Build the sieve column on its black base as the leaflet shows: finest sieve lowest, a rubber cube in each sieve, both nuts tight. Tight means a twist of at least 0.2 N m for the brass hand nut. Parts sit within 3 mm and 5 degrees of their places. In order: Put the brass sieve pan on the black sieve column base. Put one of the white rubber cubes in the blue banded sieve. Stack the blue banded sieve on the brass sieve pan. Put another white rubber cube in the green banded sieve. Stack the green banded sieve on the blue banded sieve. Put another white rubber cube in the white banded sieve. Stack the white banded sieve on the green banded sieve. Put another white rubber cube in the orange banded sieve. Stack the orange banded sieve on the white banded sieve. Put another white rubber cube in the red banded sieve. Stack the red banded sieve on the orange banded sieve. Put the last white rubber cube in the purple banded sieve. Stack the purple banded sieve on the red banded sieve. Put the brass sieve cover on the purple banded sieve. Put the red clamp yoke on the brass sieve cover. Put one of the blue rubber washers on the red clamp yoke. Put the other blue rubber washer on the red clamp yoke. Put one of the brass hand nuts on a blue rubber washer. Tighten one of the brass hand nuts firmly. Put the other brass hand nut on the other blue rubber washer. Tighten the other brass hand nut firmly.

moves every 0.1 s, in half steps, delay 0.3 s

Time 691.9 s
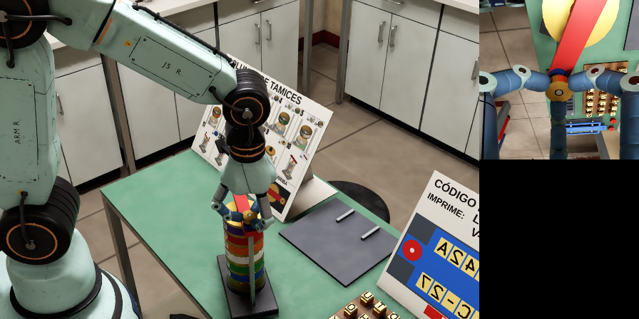C536 R499669429500600500598500482021t500481632i516509632m484509632e423563425

R501498501500604500500
R501498501500604500500
R501498501501604499500
R501498501500604497500
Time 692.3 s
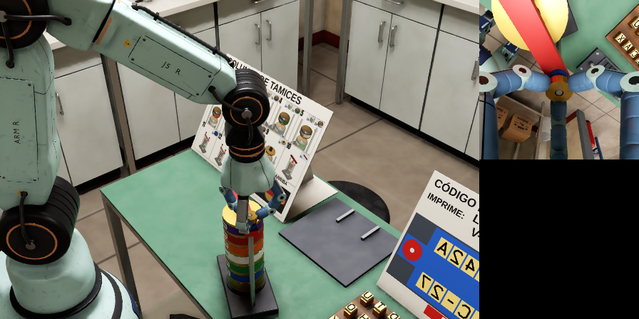C536 R499669429500600500558500419021t500481632i516509632m484509632e423563425

R501498501499602499500
R501498501500602500500
R501498501501604499500
R500498500501606499500
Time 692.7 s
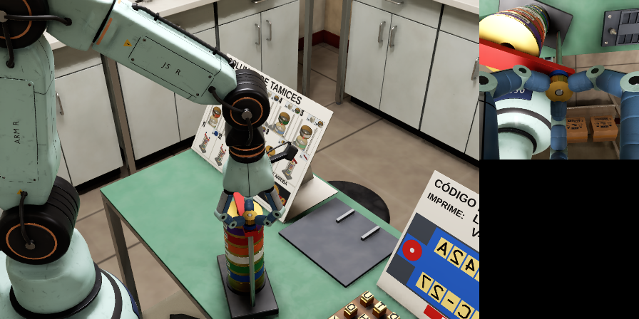C536 R499669429500600500484500401021t500481632i516509632m484509632e422563425

R500498500500606500500
R501498501500596500500
R500498500500560500500
R500498500i490496494m507495495
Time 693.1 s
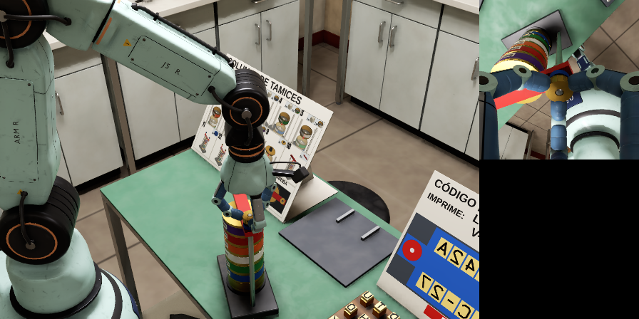C536 R499669429500600500419500442021t500481632i516509632m484509632e422563425

hold
hold
Rt500502498i495497497m504498498
R500500500500494500500t500500499i500499500m501500500
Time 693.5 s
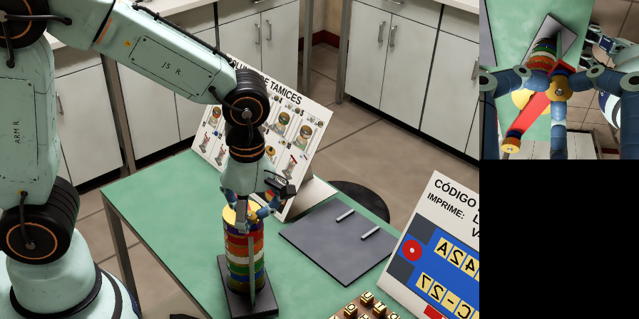C536 R499669429500600500403500474021t500481632i516509632m484509632e422563425

R500500500500458500500t500498500i502501500m498501500
R500500500500418500500t500496500i504502500m497502500
R500500500499398501500t500496500m497503499
R500500500499396501500
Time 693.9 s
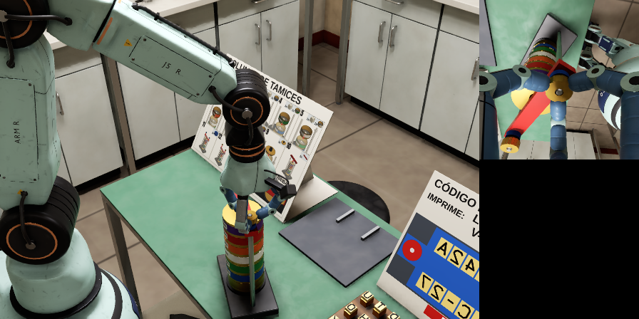C536 R499669429500600500405500469023t500480632i516510633m483509633e422563425

R500500500500396500500i502501500
R500500500500398500500t500499501
R500500500500396500500m499501501
R500500500499396501500
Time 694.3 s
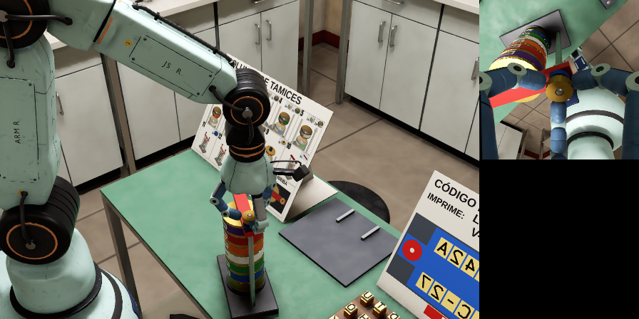C536 R499669429500600500443500418030t500477632i520512633m480511632e422563425

R500500500499398501500
R500500500500396500500
R500500500500396500500
R500500500499396501500
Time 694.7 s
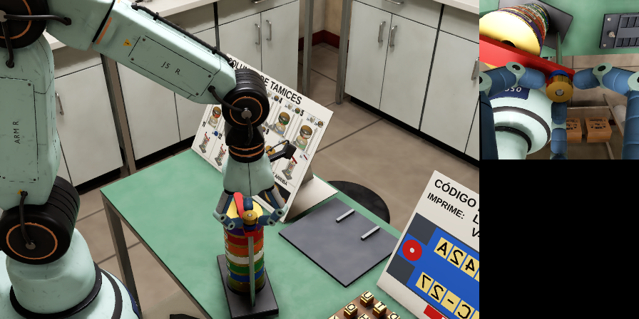C536 R499669429500600499527500404033t500475633i521512633m479512633e422563425

R500500500499398501500
R500500500499398501500
R500500500499396501500
R500500500499396501500
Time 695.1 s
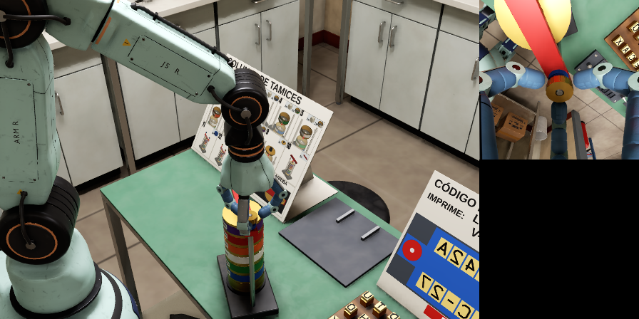C536 R499669429500600500587500451033t500475633i521512633m479512633e422563425

R500500500501396501500
R500500500501398501500
R500500500499398501500
R500500500497398500500
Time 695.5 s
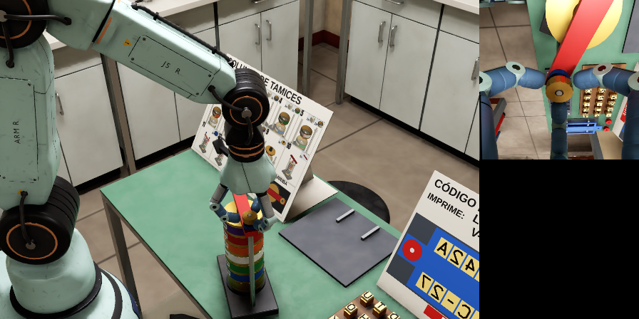C536 R499669429500600500597500526033t500475633i521512633m479512633e422563425

R501500501500396500500
R500500500500396500500
R500500500499398501500
R500500500499396501500
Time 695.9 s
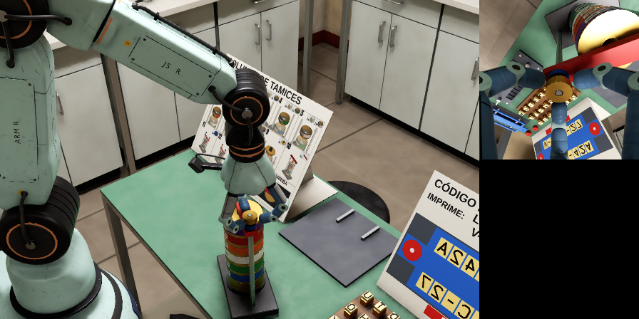C536 R499669429500600500551500586033t500475633i521512633m479512633e422563425

R500500500500396500500
R500500500500396500500t500506500i496497500m505497500
R500500500500396500500
R500500500499396501500i496497500m505497500
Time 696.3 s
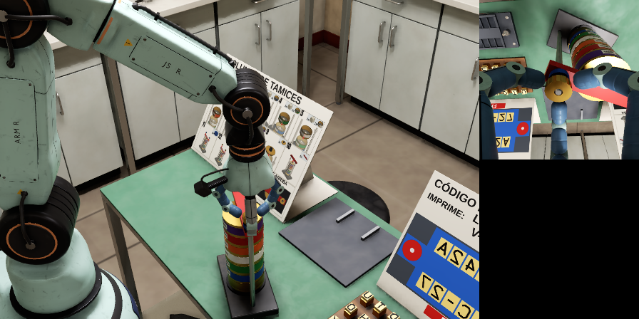C536 R499669429500600500485500599033t500475633i521512633m479512633e423563425

R500500500499398501500t500499500i495498500m505497500
R500500500500412500500i495498500m501500500
R500500500501482499500t500501498i497498497m504499497
R500500500500560497500t500505497i494496495m507497495
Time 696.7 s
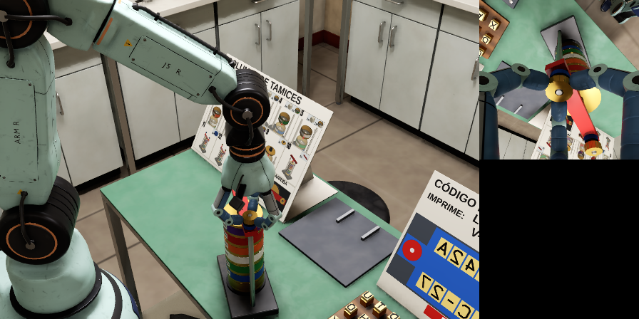C536 R499669429499600500414500552023t500480633i517510633m483509633e423563425

R501500499500598500500t500507496i492494493m510495493
R501500499500604500500i491496495m509494494
R500500500500602500500
R500498500501604499500t500505498
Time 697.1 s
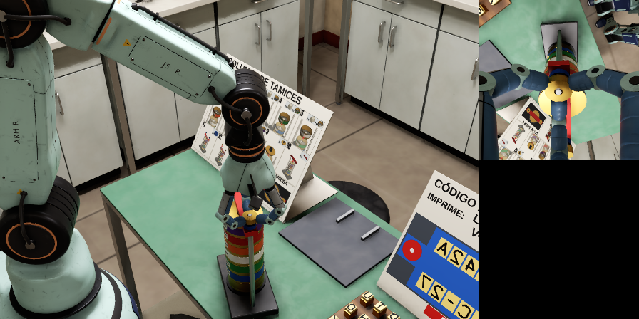C536 R499669429500600500412500547022t500480632i516509632m484510633e422563425

R500498500501604499500
R500500500500604500500
R500500500500604500500
R500498500501604499500
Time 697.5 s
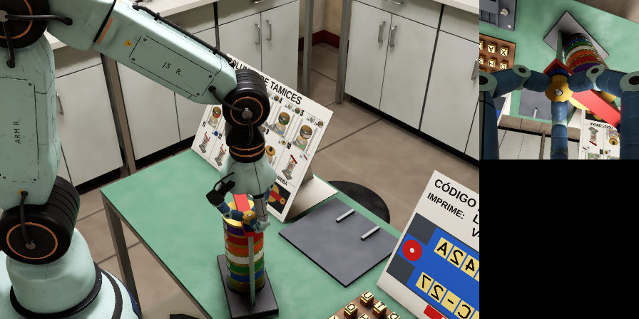C536 R499669429500600500480500598021t500481632i516509632m484509633e422563425

R499498499501604499500
R499500499501604499500
R499500501501602499500
R499498501501604499500
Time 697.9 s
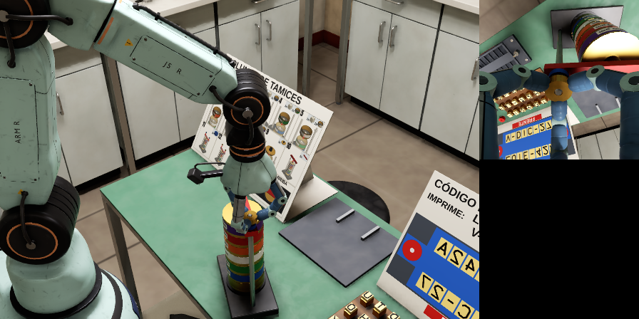C536 R499669429500600500555500584021t500481632i515509632m484509633e422563425

R499498501501604499500
R499498501501604499500
R499498501500604500500
R499498501500604500500
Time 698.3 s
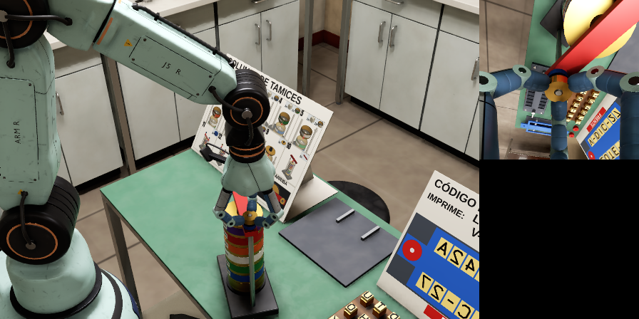C536 R499669429500600500595500531021t500481632i515510632m484509633e422563425

R499498501501604499500
R499498501501602499500
R499498501501604499500
R500498503500604500500
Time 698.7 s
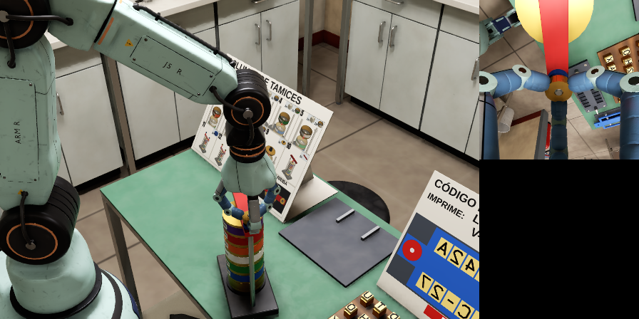C536 R499670429500600500584500446021t500481632i515510632m484509633e422563425

R500498503500602500500
R501498501499604499500
R501498501500604497500
R500498503501602499500t500505497i491497495
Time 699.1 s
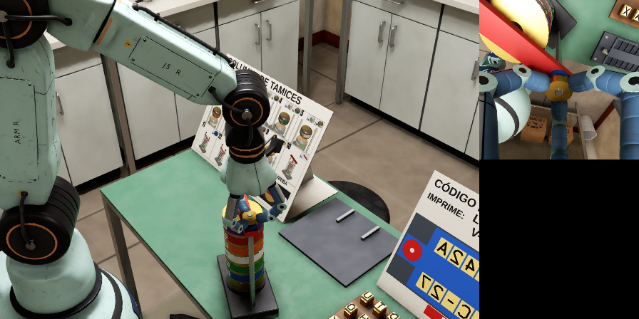C536 R499670429500600500532500405021t500481632i515510633m484509633e423563425

R501498501500604500500
R501498501500604500500
R501498501500604500500
R500498500500594500500
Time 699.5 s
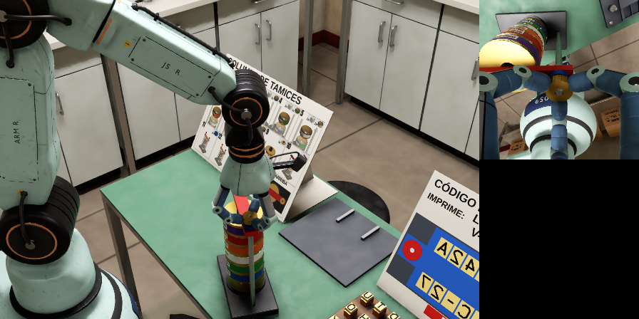C536 R499670429500600500456500410021t500481632i515510633m484509633e422563425

R500498500500560500500
hold
R500498500499504499500t500504497i493497495m508495494
Rt500502498i494498496m507495495
